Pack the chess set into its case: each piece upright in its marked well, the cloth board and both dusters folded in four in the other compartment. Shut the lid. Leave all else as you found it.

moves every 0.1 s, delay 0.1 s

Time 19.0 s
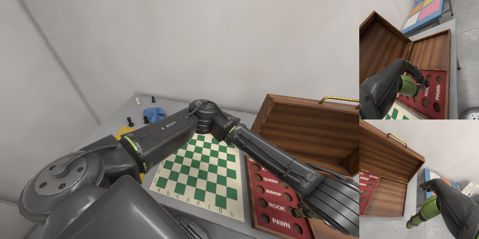C543 R635546250500600499560501580096t515488623i521606624m504606625r487607622l472604602e617544172 L590608267499600500406499465006t516466624i523443626m506447625r490457556l478458551e519562317 E537543

L507518489
L500518498
L498514501t501494498i499505498m500499500
L498509501r500501501l501500501e499511498
Le499509498
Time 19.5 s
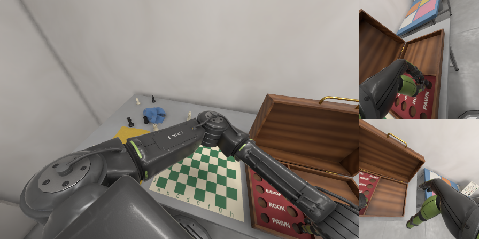C543 R635546250500600499560501580096t515488623i521606624m504606625r487607622l472604602e617544172 L593616263500600500406500465006t515466624i524443626m506446625r490457556l478458551e520567314 E537543

Lt501495499r500501502l501501502
hold
hold
hold
hold
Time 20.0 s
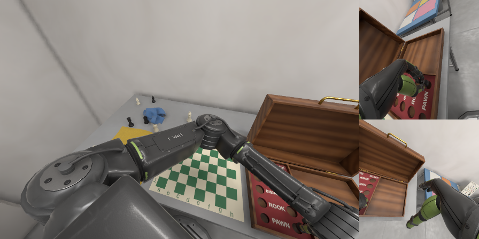C543 R635546250500600499560501580096t515488623i521606624m504606625r487607622l472604602e617545172 L593617263500600500406500465007t515466624i524443625m506446625r490458558l479459553e520569314 E537543

L497499500
hold
L497499500
hold
hold
L499500500
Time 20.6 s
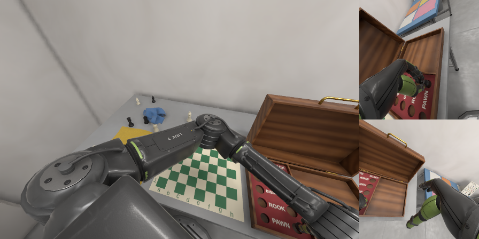C543 R635546250500600499560501580096t515488623i521606624m504606625r487607622l472604602e617545172 L593617263500600500406500465007t515466624i524443625m506446625r490458558l479459553e520569315 E537543

L499502499
L499504499
L499506499e500511496
L499506500e499514496
L499506500e498513497
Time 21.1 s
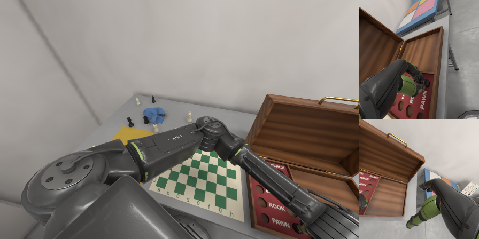C543 R635546250500600499560501580096t515488623i521606624m504606625r487607622l472604602e617545172 L593620262500600500406500465007t515466624i524443625m506446625r490458558l479459553e519572314 E537543

L499504500
L499503500
L499501500
hold
L498499500
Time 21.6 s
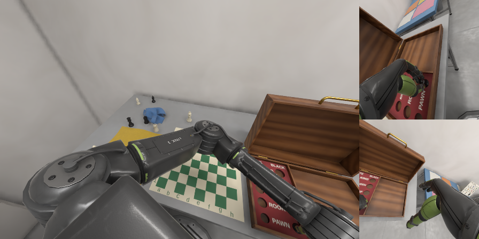C543 R635546250500600499560501580096t515488623i521606624m504606625r487607622l472604602e617545172 L593622263500600500406500465007t515466624i524443625m506446625r490458558l479459553e519575313 E537543

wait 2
L499500500
L499502500
L499502500
L499502500
hold
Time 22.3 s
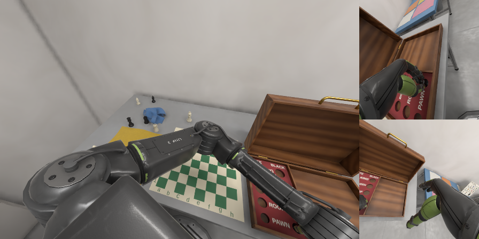C543 R635546250500600499560501580096t515488623i521606624m504606625r487607622l472604602e617545172 L593623263500600500406500465007t515466624i524444625m506446624r490458558l479459553e519575313 E537543

Lt502493498i499506498
Lt502492498r500499499l500499499
Lm500501500r500499498
Lt502494498i499505498
Lt501498499i500502499m500500501r500501500l500501500
Lt500501500i500499500m500499500r500501501l500501501
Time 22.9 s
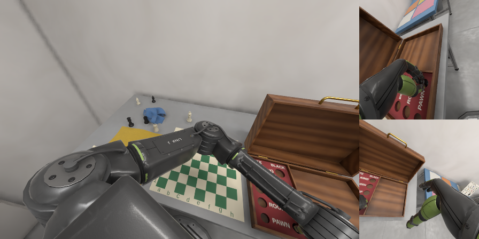C543 R635546250500600499560501580096t515488623i521606624m504606625r487607622l472604602e617545172 L593623263500600500406500465008t515468624i524443625m506447625r490458558l478459552e519575313 E537543

Lt500503500i500496500m500496500
Lt500505500i500494500m500494500r500500501
Lt500507500i500491500m500488500r500500502l501501502
Lt500504500m500491500l501502503
Lt501500500i500497500m500495501r500503504l501502503
Lr500502504l501501503
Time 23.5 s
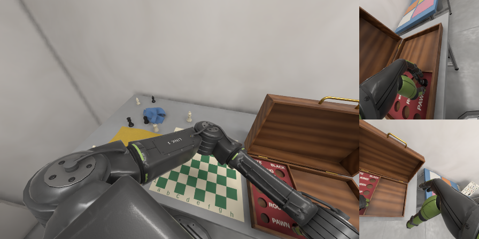C543 R635546250500600499560501580096t515488623i521606624m504606625r487607622l472604602e617545172 L593623263500600500406500465025t515474624i524434625m506434625r490459561l479462556e519575313 E537543

Lt500499500
Lr500500502
Lr500500502l500500501
hold
L498498500r500499502l500500501
L498493500l500499501
L499486500
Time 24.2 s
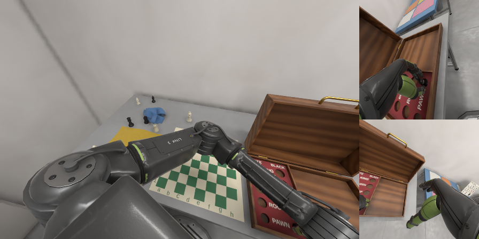C543 R635546250500600499560501580096t515488623i521606624m504606625r487607622l472604602e617545172 L592623263500600500406500465024t515473624i524434625m506434625r490460566l479462559e519575313 E537543

L499478499
L497473500
L491469509
L484469520e490476521
L478471526e485466527
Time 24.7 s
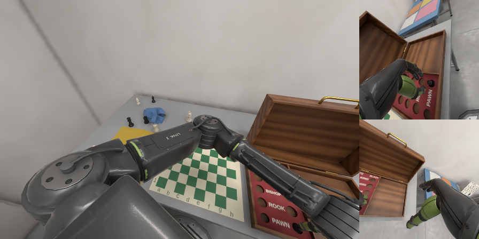C543 R635546250500600499560501580096t515488623i521606624m504606625r487607622l472604602e617545172 L589609267500600500406500465024t515473624i524434625m506434625r490459566l479461559e517567319 E537543

L475474529i500499500m500499500e479461530
L470482533500499500500e473474529
L466491536500498501500t500501500m500499500e466489530
L464496537500497501500m500499500e462497529
L463496538500497500500i500499500m500499500
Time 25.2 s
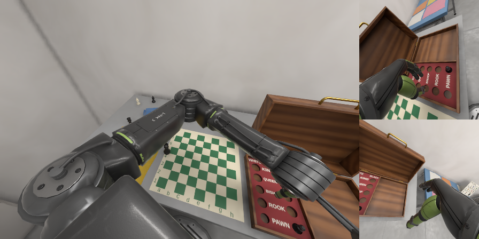C543 R635546250500600499560501580096t515488623i521606624m504606625r487607622l472604602e617545172 L574601285500600500407500463025t515473624i524433625m506433625r490459566l479461559e501556335 E537543

L463495538500497500500
L464496537500497501500t500501500m500499500
L464496537500497501500
L464496537500497500500t500502500i500499500m500499500e450496514
L464496537500497500500m500499500
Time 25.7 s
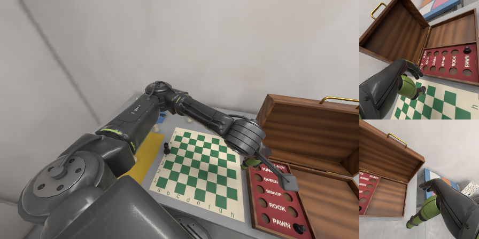C543 R635546249500600499560501580096t515488623i521606624m504606625r487607622l472604602e617545171 L555599305501600500410500457028t515475624i524432625m506432625r490459566l479461559e474556346 E537543

L464496537500497501500i500499500m500499500
L463496537500497501500m500499500
L464496537500497500500t500501500i500499500m500499500
L463496537500497500500
L462497535500496500500
